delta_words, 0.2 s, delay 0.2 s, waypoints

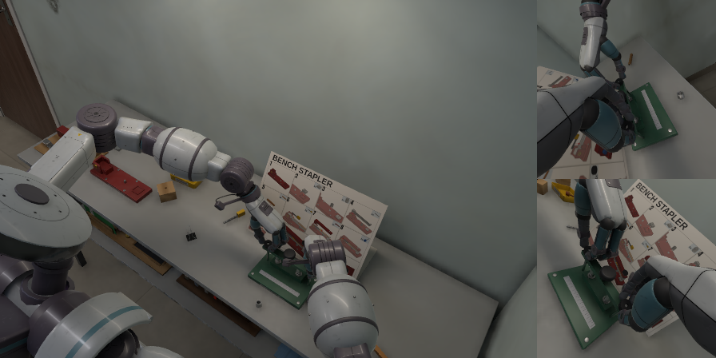R 145 1138 761, -1 100 0, 8 0 100, 18, tips 21 38 153, 34 76 155, 9 77 154. L 14 1136 855, 1 100 1, -86 1 50, 19, tips 22 -38 153, 34 -76 154, 9 -78 154. Base. Camera 1250, 1 71 71, 100 -1 0

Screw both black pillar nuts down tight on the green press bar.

R left 1 up 1 cw 51 tipright 1 close 14t501513497i499492497m500494498 L right 1 down 1 away 1 cw 51 close 14t498487497i499505499m500506497 B500500499
